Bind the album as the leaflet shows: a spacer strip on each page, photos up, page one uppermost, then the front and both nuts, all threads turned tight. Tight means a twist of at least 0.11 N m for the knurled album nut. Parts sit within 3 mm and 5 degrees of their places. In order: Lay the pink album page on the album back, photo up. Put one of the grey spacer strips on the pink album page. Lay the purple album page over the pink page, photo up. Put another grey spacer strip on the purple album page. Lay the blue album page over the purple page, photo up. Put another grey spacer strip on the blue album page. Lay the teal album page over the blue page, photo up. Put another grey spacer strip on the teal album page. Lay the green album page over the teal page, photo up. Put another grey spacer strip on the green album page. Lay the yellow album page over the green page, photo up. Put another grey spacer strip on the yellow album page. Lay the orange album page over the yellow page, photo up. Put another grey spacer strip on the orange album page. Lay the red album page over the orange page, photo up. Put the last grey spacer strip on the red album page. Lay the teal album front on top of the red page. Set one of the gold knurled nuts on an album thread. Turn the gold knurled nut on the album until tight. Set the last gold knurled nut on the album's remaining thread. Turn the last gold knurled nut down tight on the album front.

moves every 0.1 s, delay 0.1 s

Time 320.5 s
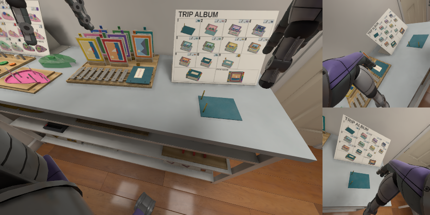C550 R542521292500600500558500582096t515488623i521606624m504606625r487607622e591491235 L446519320500600500442500418096t515512623i521394624m504394625r487393622e381518274 E535549

hold
R500497500 L500497500e498494494
R500490499e500499504 L499491499e497481486
R499482499e499495506 L499483499e497471483
R499476500e498489505 L500476499e498467486
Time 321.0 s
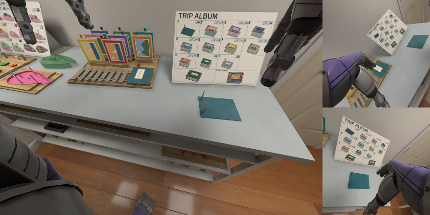C550 R542521292500600500558500582096t515488623i521606624m504606625r487607622e591493236 L446518320500600500442500418096t515512623i521394624m504394625r487393622e380517272 E535549

R500476500e498486503 L500476500e499470491
R500477500e498484501 L500476500501500499500e499472493
R500479500e498484501 L500478500e499474494
R500479500e498483500 L500479500500500500500e499473495
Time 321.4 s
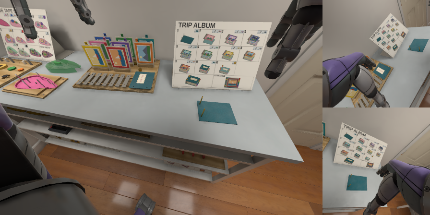C550 R543519294500600500558500582096t515488623i521606624m504606625r487607622e591496239 L447516321500600501442501418096t515512623i521394624m504394625r487393622e381512269 E535549

R500482501e499484500 L500482501e499474495
R501488501e500488500 L501487501e498477494
Re501497501 Le499487495
hold
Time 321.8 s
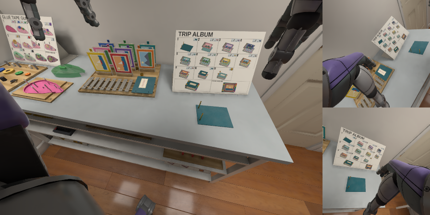C549 R544521296500600500558500582096t515488623i521606624m504606625r487607622e592498240 L448518323500600500442500418096t515512623i521394624m504394625r487393622e381510268 E535549

L500500500500500500500
hold
hold
hold
B501502505
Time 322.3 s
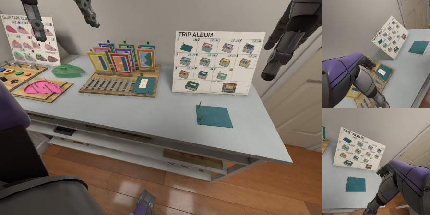C550 R544521296500600500558500582096t515488623i521606624m504606625r487607622e592498241 L448518323500600500442500418096t515512623i521394624m504394625r487393622e381509268 E535549

B503505514
B506508523
L499501502 B508510532
B509513540
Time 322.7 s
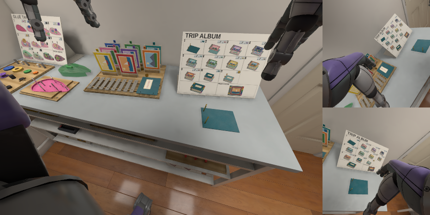C549 R544521296500600500558500582096t515488623i521606624m504606625r487607622e593498239 L448518323500600500442500418096t515512623i521394624m504394625r487393622e382509269 E535549

B511516547
B513519555
B514522562
B515523567
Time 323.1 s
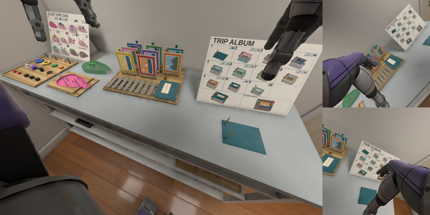C549 R544521296500600500558500582096t515488623i521606624m504606625r487607622e593498237 L448518323500600500442500418096t515512623i521394624m504394625r487393622e383509269 E535549

B516525573
B516526576
B517527578
B518528582
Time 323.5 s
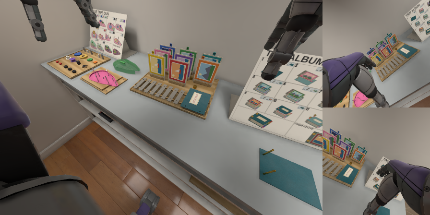C550 R544521296500600500558500582096t515488623i521606624m504606625r487607622e593498236 L448518323500600500442500418096t515512623i521394624m504394625r487393622e384509269 E535549

B518528581
B517528581
B517528580
B517527578
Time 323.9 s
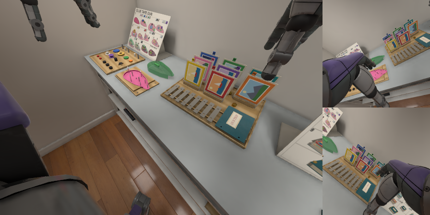C550 R544521296500600500558500582096t515488623i521606624m504606625r487607622e593498235 L448518323500600500442500418096t515512623i521394624m504394625r487393622e384509269 E535549

B516525574
B515524570
B515523566
B514520559
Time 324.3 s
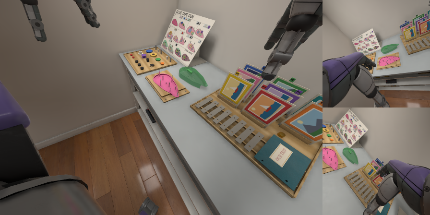C550 R544521296500600500558500582096t515488623i521606624m504606625r487607622e593498237 L448518323500600500442500418096t515512623i521394624m504394625r487393622e383509269 E535549

B512518553
B510515545
B508512537
B507510529
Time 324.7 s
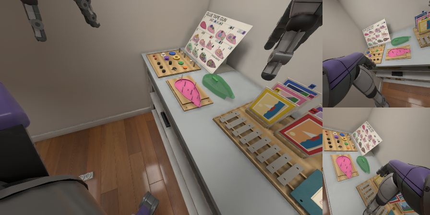C550 R544521296500600500558500582096t515488623i521606624m504606625r487607622e593498238 L448518323500600500442500418096t515512623i521394624m504394625r487393622e383509268 E535549

B505507520
B503503510
hold
hold
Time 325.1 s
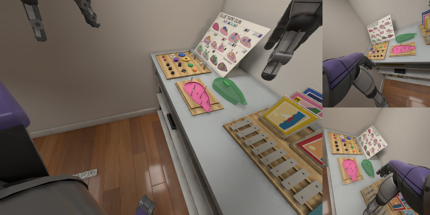C550 R544521296500600500558500582096t515488623i521606624m504606625r487607622e592498240 L449518323500600500442500418096t515512623i521394624m504394625r487393622e382509268 E535549

hold
hold
hold
hold
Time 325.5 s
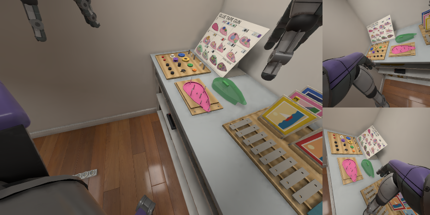C550 R544521296500600500558500582096t515488623i521606624m504606625r487607622e592498241 L448518323500600500442500418096t515512623i521394624m504394625r487393622e381509268 E535549

hold
E500495
E500480
E500456
E500429
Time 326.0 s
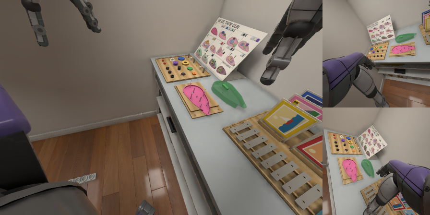C547 R544522295500600500558500582096t515488623i521606624m504606625r487607622e592499240 L448519323500600500442500418096t515512623i521394624m504394625r487393622e381510267 E535547

E478424
E431446
E384473
E351491
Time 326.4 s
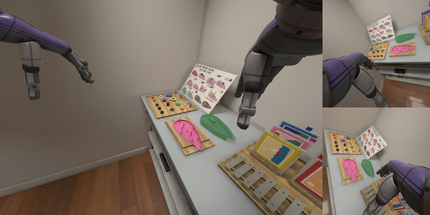C531 R534528299500600500544500590096t515488623i521606624m504606625r487607622e589505252 L435525312500600500455500411096t515512623i521394624m504394625r487393622e377516246 E526531

E334498
E327500
E328500
E335500
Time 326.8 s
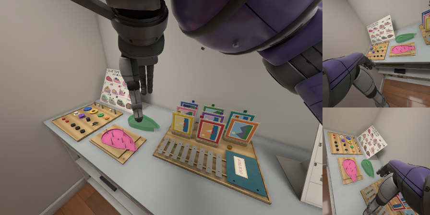C530 R479528304500600500476500597096t515488623i521606624m504606625r487607622e552505304 L396525250500600500524500403096t515512623i521394624m504394625r487393622e394516163 E486530

E348500
E367500
E390500
E416500
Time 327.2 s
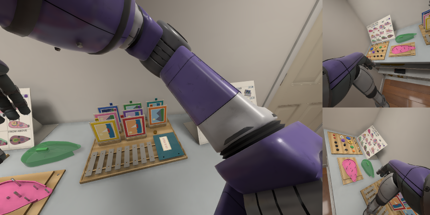C530 R436528276500600500422500563096t515488623i521606624m504606625r487607622e494505321 L403525183500600500578500437096t515512623i521394624m504394625r487393622e454516112 E449530

E446500
hold
hold
hold
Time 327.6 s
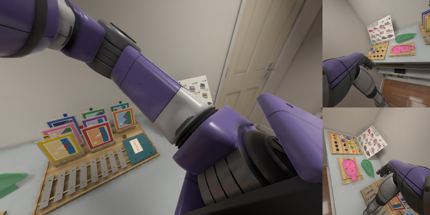C530 R427528260500600500409500542096t515488623i521606624m504606625r487607622e472505317 L416525161500600500591500457096t515512623i521394624m504394625r487393622e483516105 E435530

hold
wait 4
R500502498498500499500
R501504494495500499500e500502501
R501506490492500498500e502500502
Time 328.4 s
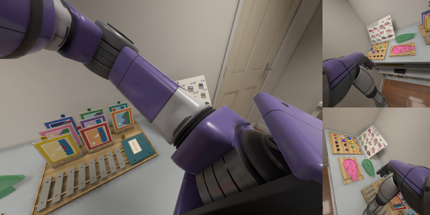C530 R426529259501600498409502542096t515488623i521606624m504606625r487607622e472506317 L417525161500600500591500458096t515512623i521394624m504394625r487393622e484516105 E435530

R502508487489501496500e502500502
R504509483486502494500e502501503
R506510478482503493500e502504505
R507510474478504491500e502505505
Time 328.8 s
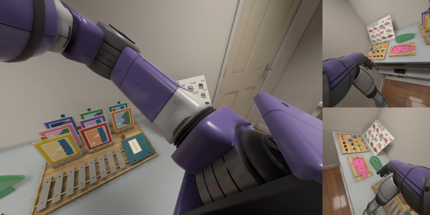C530 R428532252507598480411515542096t515488623i521606624m504606625r487607622e472506318 L417525161500600500591500458096t515512623i521394624m504394625r487393622e484516105 E435530

R509509471475506489500e502505505
R511506469473508486500e503505506
R512502466470511483500e503506506
R511496465467514480500e503508507
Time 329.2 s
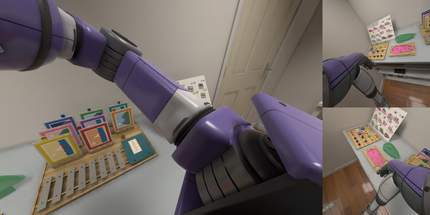C530 R433535237520580444421547539096t515488623i521606624m504606625r487607622e473508320 L417525161500600500591500458096t515512623i521394624m504394625r487393622e484516105 E435530

R510489466465517476500e504508508
R507482467463520472500e505507508
R501475471462523468500e506509510
R493468477460526463500e506510510
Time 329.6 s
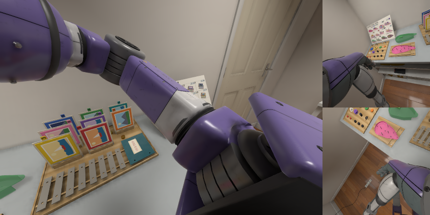C530 R437527221520531407456587520096t515488623i521606624m504606625r487607622e474511322 L417525161500600500591500458096t515512623i521394624m504394625r487393622e484516105 E435530

R484464485460528459500e506509509
R473463496460529456500e507508509
R462465506458531451500e507511510
R453472519458531448500e507510509
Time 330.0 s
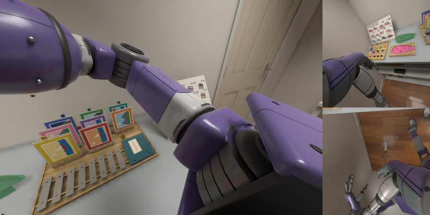C530 R426509216477472407515594468096t515488623i521606624m504606625r487607622e477514326 L417525161500600500591500458096t515512623i521394624m504394625r487393622e484516105 E435530

R446483531457531447500e508509509
R441494542457532446500e508509509
R440505550456533445500
R445513554456532449500
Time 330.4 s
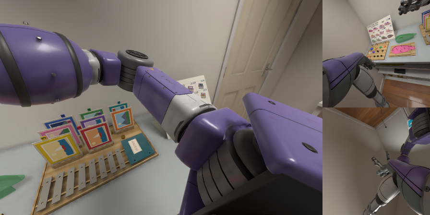C530 R400503232415472456538526411096t515488623i521606624m504606625r487607622e480518330 L417526161500600500591500458096t515512623i521394624m504394625r487393622e483516105 E435530

R453516552457531454500
R460516549457531458500e499499499
R469515544458531463500e496496496
R477516541459531466500e495495495
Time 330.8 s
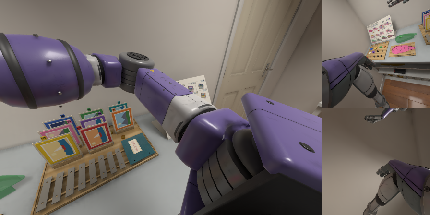C530 R380512255403524502487455412096t515488623i521606624m504606625r487607622e481519330 L417525161500600500591500458096t515512623i521394624m504394625r487393622e484516105 E435530

R486519537461531469500e495492494
R494522533465530472500e495493494
R501525530467531474500e494493493
R508527528471531476500e496492494
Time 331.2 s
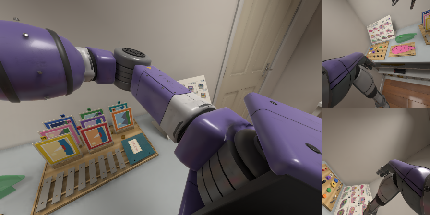C530 R376523272430570514431437465096t515488623i521606624m504606625r487607622e478516328 L417525161500600500591500458096t515512623i521394624m504394625r487393622e483516105 E435530

R514527528474532477500e498491495
R520527528477533478500e499489495
R524524527482532481500e501490497
R526522526486531484500e502489497
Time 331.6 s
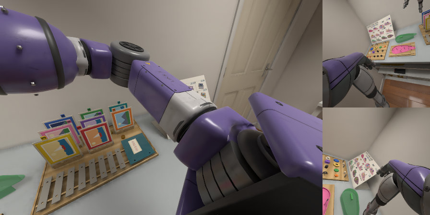C530 R384536284463592509411462525096t515488623i521606624m504606625r487607622e478513326 L417525161500600500591500458096t515512623i521394624m504394625r487393622e483516105 E435530

R527519525489529485500e503490498
R528514523491528487500e503491498
R526511520494525489500e502492498
R524508517496521490500e501494498
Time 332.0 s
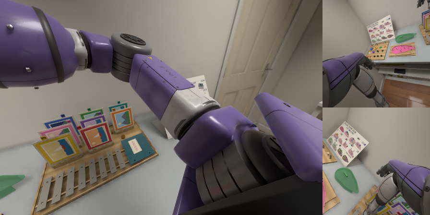C530 R397543294485599503425486565096t515488623i521606624m504606625r487607622e479509326 L417525161500600500591500458096t515512623i521394624m504394625r487393622e483516105 E435530

R521506514498518492500e501494498
R518504511499515494500e501495498
R514502507499511495500e501496499
R509501505500507496500e500498499
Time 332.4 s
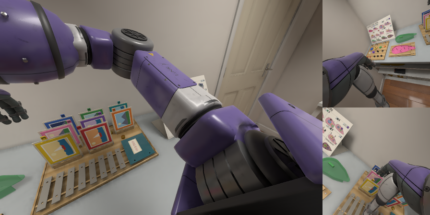C530 R406546299496600502443496582096t515488623i521606624m504606625r487607622e480507326 L417525161500600500591500458096t515512623i521394624m504394625r487393622e483516105 E435530

R504500503500504498500e500498499
hold
R500500500
hold
hold
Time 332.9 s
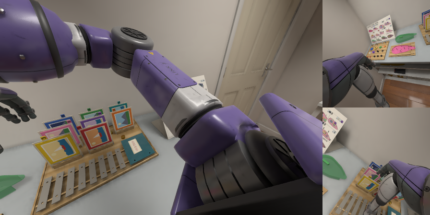C530 R408546300499600502447498585096t515488623i521606624m504606625r487607622e480506325 L417525161500600500591500458096t515512623i521394624m504394625r487393622e483516105 E435530

R496497509t500504501i500497501m500496500r500496500
R491495521t500509501i500491501m500490500r500490500
R483503537t500510501i500489501m500488500r500488500
R477513550t500513500i500488500m500488500r500488500
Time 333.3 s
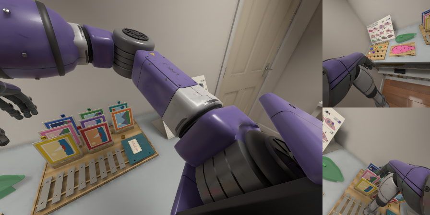C530 R405545307499600502447498585090t515494624i521599626m504599625r488599622e481507326 L417525161500600500591500458096t515512623i521394624m504394625r487393622e483516105 E435530

R475518557t500512500i500489500m500488500r500488500e501514507
R474519559t500512500i500489500m500488500r500488500e498513504
R476523553t500513500i500489500m500488500r500488500
R480528546t500512500i500489500m500488500r500488500
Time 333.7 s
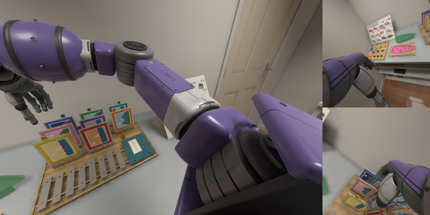C530 R394553331500600501447499585060t515509624i521584626m504584625r488584622e481513329 L417526161500600500591500458096t515512623i521394624m504394625r487393622e483516105 E435530

R488528528t500510500i500488500m500488500r500488500
R495525512t500509500i500488500m500489500r500490500
R498515502t500508500i500494500m500495500r500495500
R499505500t500503500i500496500m500497500r500497500
